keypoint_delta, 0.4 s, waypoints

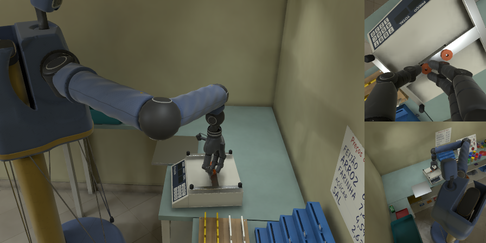R 126 920 1204, 0 100 0, 61 0 79, 13, tips 0 -19 176, 15 17 177, -15 16 177. Base. Camera 1048, 0 49 87, 100 1 0

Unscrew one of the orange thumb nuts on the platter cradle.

R502500500523500505478500494t500510496i500494498m500495499 B500500500
